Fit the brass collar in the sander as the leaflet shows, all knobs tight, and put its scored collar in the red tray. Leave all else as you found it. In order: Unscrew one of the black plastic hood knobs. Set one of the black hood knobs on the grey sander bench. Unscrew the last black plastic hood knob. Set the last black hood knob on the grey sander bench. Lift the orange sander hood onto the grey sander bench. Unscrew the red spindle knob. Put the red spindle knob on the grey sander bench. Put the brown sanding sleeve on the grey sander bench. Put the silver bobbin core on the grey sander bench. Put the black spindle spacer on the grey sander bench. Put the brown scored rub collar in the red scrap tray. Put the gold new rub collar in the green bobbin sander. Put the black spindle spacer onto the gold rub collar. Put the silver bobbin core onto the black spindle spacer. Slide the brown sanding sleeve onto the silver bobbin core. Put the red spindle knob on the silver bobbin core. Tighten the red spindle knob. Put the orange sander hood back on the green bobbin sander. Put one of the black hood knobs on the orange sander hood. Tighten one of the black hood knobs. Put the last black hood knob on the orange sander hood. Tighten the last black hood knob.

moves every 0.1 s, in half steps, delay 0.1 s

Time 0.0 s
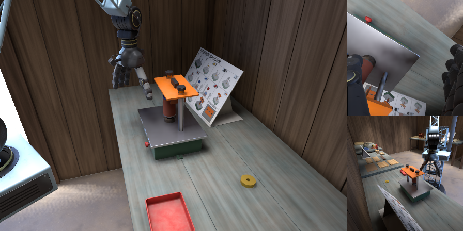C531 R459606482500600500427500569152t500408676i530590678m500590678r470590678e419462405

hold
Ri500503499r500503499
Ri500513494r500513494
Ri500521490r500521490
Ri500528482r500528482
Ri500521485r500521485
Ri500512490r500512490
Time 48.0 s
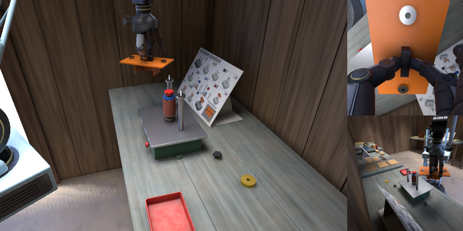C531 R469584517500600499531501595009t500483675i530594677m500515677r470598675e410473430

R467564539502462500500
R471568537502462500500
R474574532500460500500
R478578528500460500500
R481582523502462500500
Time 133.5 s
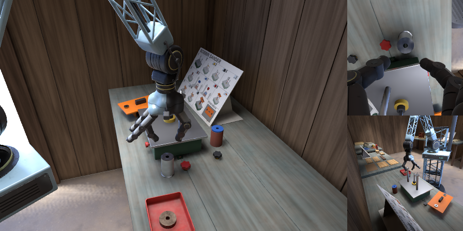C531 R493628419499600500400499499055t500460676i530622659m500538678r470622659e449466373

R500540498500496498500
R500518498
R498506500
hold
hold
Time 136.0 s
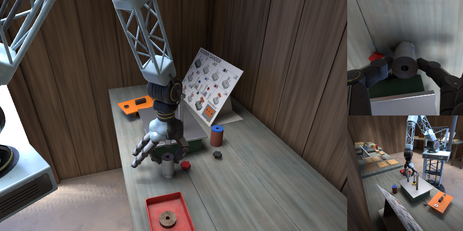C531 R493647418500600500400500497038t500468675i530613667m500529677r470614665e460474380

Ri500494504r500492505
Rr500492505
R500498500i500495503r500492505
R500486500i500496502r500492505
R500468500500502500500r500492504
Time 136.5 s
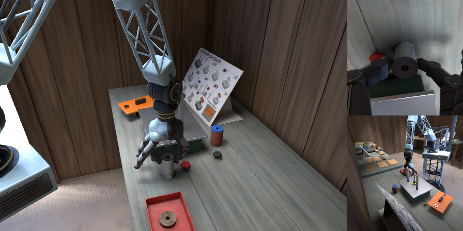C531 R494646418500600500400500497038t500468675i530605672m500529677r470603673e459474380

R500444500500504500500i500496502
R500420500500508500500i500495502
R500398500500512500500i500495502r500497501e426450466
R500388500500514500500i500496502e416448468
R500390502500516502500i500495502e417456472
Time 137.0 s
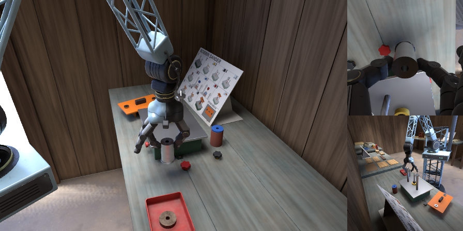C531 R493623418501600500400501505038t500468675i530599674m500529677r470596676e442462371

R501396506500516502500
R502406516500514502500
R502414530500514500500
R503418550498516500500
R502418566498518502500
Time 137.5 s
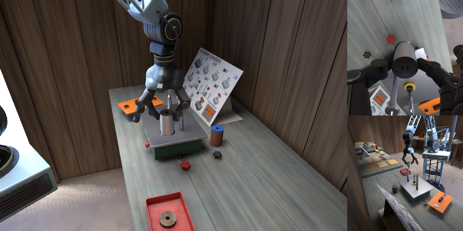C531 R494598425501600500402501520038t500468675i530595676m500529677r470595676e425455369

R504422582500520502500
R503428590500520500500
R502434597500518500500
R503442601500518500500
R503454601502518500500
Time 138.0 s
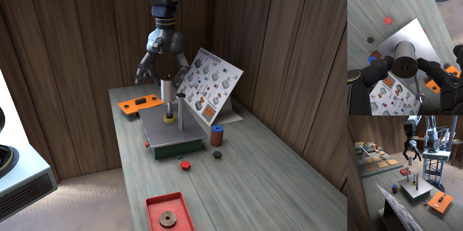C531 R494579449500600499407500537038t500468675i530595676m500529677r470595676e425456376

R502466597502516500500
R502484581500512500500
R501502563500508500500
R501520548502506500500
R499532536502506500500
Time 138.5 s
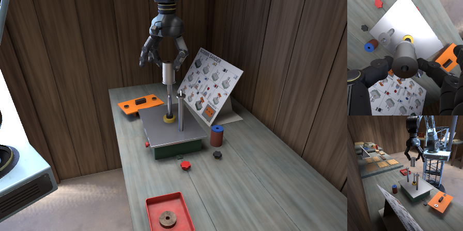C531 R495576470500600499412500547038t500468675i530595676m500529677r470595676e433460385

R500550524502506500500
R500558516502506500500
R501550506500506500500
R500536502
R498518500
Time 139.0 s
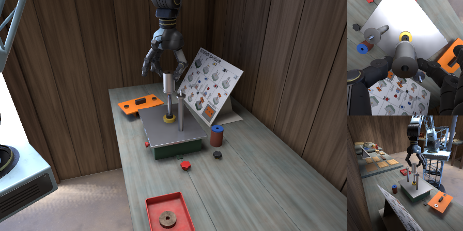C531 R495589474500600499415500552038t500468675i530595676m500529677r470595676e439465391

hold
hold
hold
hold
R500502500
R498506502
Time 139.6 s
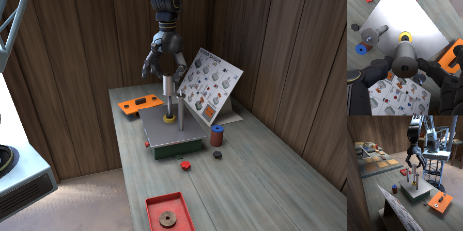C531 R495590474500600500414500552038t500468675i530595676m500529677r470595676e439465391

R498508502
R500510500
R500510498
R500510500
R500510500
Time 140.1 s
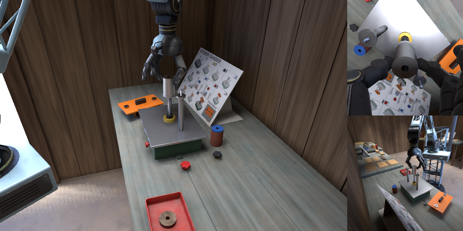C531 R495593474500600500414500552038t500468675i530595676m500529677r470595676e440466392

R500510500
hold
R500500498
hold
hold
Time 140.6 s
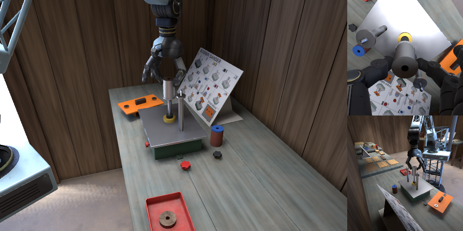C531 R495595474500600500414500552038t500468675i530595676m500529677r470595676e441466392

R500510500
R500526500
R500548500
R500562500
R500568500
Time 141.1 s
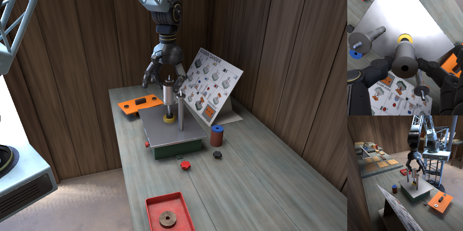C531 R495604474500600500415500552038t500468675i530595676m500529677r470595676e445469395

R498562500
R498544500
R500526500t500515496m500479494
R500512498t500505499m500493499
Rt500499500m500501500
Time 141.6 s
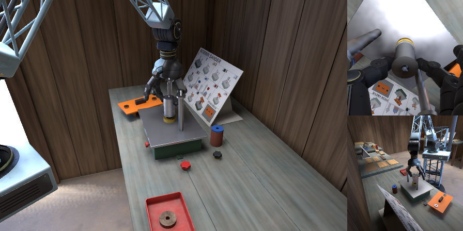C531 R495615474500600500414500552038t500468675i530595676m500529677r470595676e449473399

hold
R500502500t500499500
Rt500499500m500500499
Rt500497500m500502500
Rt500493500i500510495m500507500r500510495
Rt500492500i500519489m500508501r500519489
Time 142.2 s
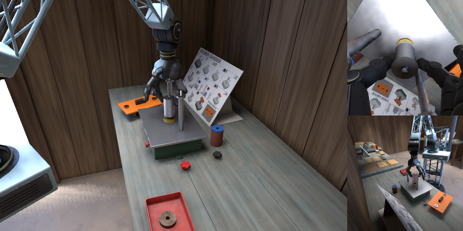C531 R495615474500600500414500552046t500464675i530596676m500533677r470596675e449473399

Rt500495500i500520489r500520488
Ri500519487m500503500r500519487
Ri500512491r500513491
Ri500509493r500509493
hold
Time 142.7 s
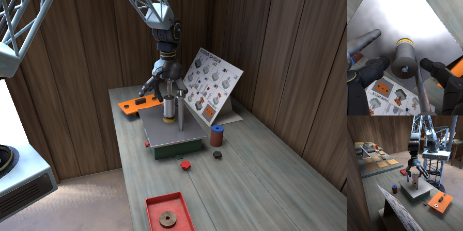C531 R495615474500600500414500552056t500459675i530621660m500539678r470623659e449473399

hold
R500484500t500497500i500501499m500503500r500501499
R500464500
R500436500500504500500
R504418499500508500500
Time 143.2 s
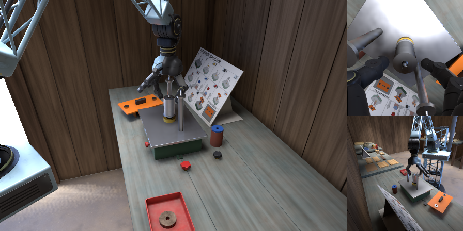C531 R495608474500600500415500553061t500457675i530624657m500541677r470624657e446470396

R512410498500512500500
R521418495500514500500
R533438493500514502500
R545456491500514502500
R557478488498516500500
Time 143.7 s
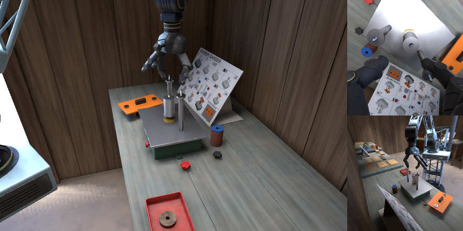C531 R502588472500600501422499563061t500457675i530625657m500541677r470624657e441466391

R567494486498516500500
R584516481500520500500
R598534479500526500500
R602552477500530498500
R596566480500530498500
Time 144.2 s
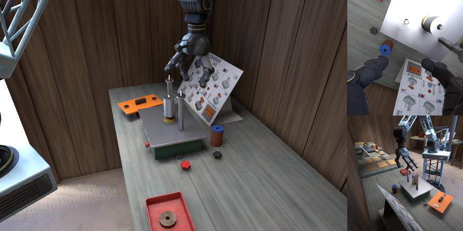C531 R525594467499600500438500578061t500457675i530625657m500541677r470624657e453474394

R584578481500530498500
R573590485500530498500
R555602488502528498500
R541610490502526498500
R527608494500522498500
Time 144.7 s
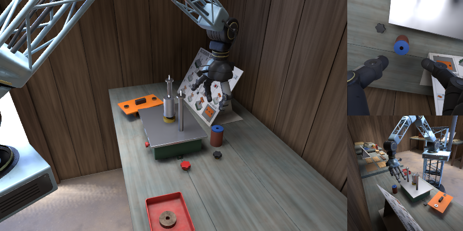C531 R543619463499600500461500592061t500457675i530625657m500541677r470624657e469490400

R514596498500518498500
R506570499501512496500
R502544498502506498500
R498520500
R498508500
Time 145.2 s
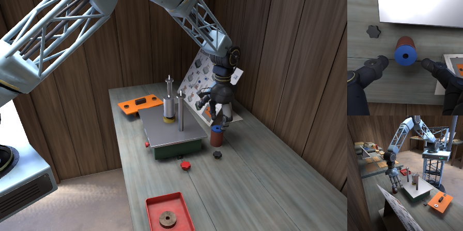C531 R546636463499600500471500596062t500457675i530625657m500541677r470624657e475498405

hold
hold
R500508500
R500518500
R498528500
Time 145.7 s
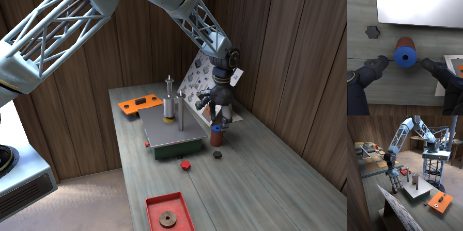C531 R546637463499600500471500596062t500457675i530625657m500541677r470624657e475499405

R498532498
R500526498
R500518498
R500508500
hold
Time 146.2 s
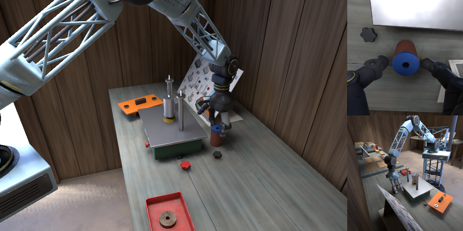C531 R545643463499600500471500596062t500457675i530625657m500541677r470624657e477502406

hold
Rt500503501m500497501
Rt500506501m500494501
Rt500510500m500490500
Rt500501500m500498500
Rt500505499i500498502m500493499r500498502
Rt500508498i500493506m500488497r500493506
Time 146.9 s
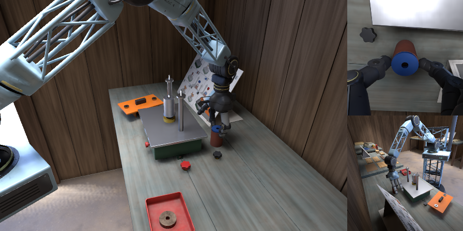C531 R546643463500600500471500596050t500462676i530625657m500536678r470624657e477502406

Rt500513497m500481495
Ri500493506r500492506
Rt500512497i500492506m500482495r500492506
Ri500492506r500492506
Ri500492506r500492505
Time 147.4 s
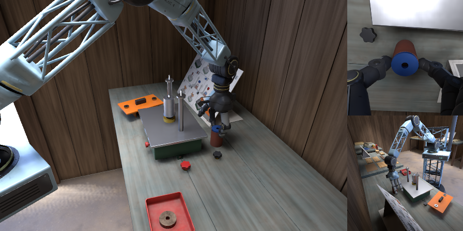C531 R546643463500600500471500596046t500464675i530615665m500533678r470614665e477502406

Ri500492505r500492505
Ri500493504r500492505
R500492500i500497502r500492505
R500478500i500495502r500492505
R496456501500496498500
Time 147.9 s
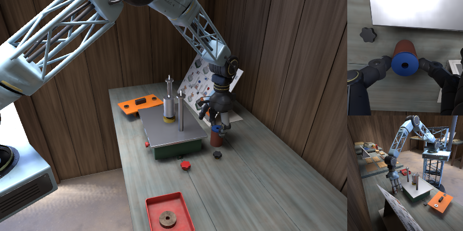C531 R546642463500600500471500596046t500464675i530606671m500533678r470602673e476501406

R488430502500490500500
R477408506500484500500i500495503r500499500
R465396509500480500500i500494503
R451392511500478502500
R441394513498476502500i500497501r500498500
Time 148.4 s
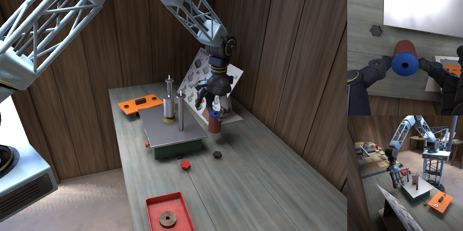C531 R539620464501600500458500591046t500464675i530597675m500533678r470598675e466486400

R437398513498474500500
R436398516500472502500i500499500r500497501
R433398514500472502500
R433400514498472502500
R428404517498472502500
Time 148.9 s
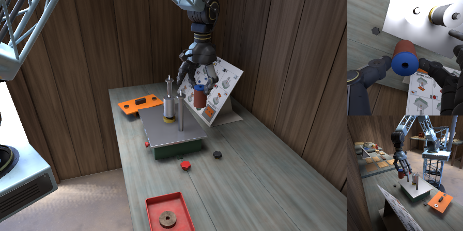C531 R522592468501600501437500577046t500464675i530594676m500533678r470595676e449471392

R426408519498474502500
R428420517500476502500
R434442516500480502500
R445468512498486502500
R455492511498490502500
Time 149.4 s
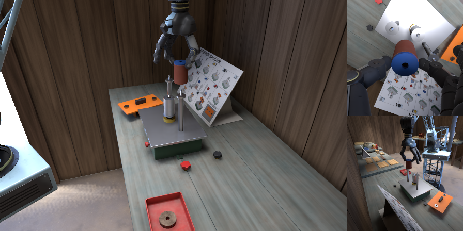C531 R503572472501600500421500561046t500464675i530594676m500533678r470595676e435462388

R465516507500492502500
R475536506500492502500
R482554505500490500500
R488572504500488500500
R492568501500492500500
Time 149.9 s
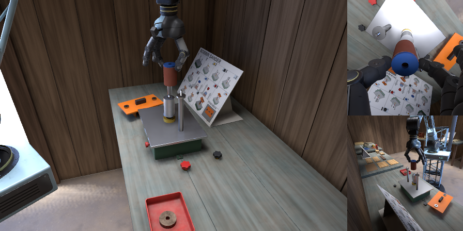C531 R496581474500600500416500554046t500464675i530594676m500533678r470595676e437463389

R498550500
R498530500
hold
hold
R502498498
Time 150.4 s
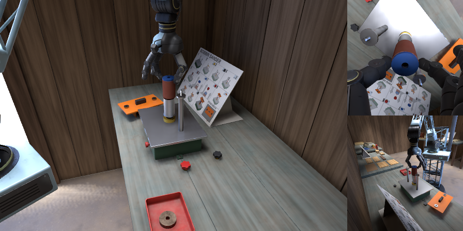C531 R495591474500600500415500552046t500464675i530594676m500533678r470595676e439465391

hold
hold
R500500500
R498504500
R496508501
R498510500
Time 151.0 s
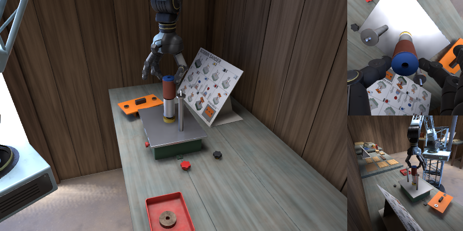C531 R495591474500600500415500552046t500464675i530594676m500533678r470595676e439465391

R500510500
R500510500
R500508500
hold
hold
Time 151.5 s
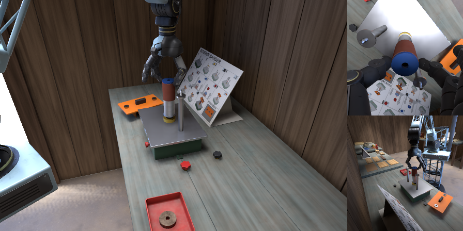C531 R495594474500600500415500552046t500464675i530594676m500533678r470595676e440466392

hold
R500512498
R500526498
R500542500
R498550502
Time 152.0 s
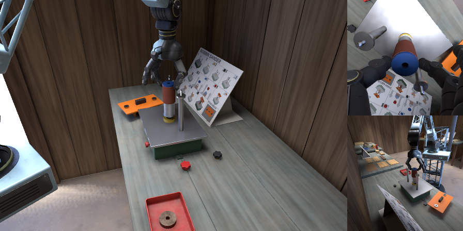C531 R495599474500600500415500552046t500464675i530594676m500533678r470595676e442467394

R498546500500498500500
R500532500
R500514500
R498504500
hold
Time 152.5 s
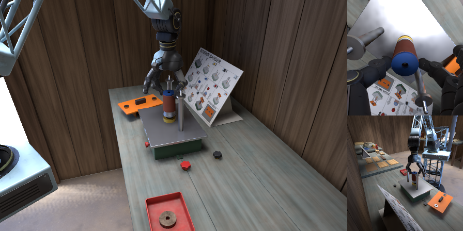C531 R495607474500600500414500551046t500464675i530594676m500533678r470595676e445470396

hold
R500500500
R500504500
R500508500
R500512500
R500512500
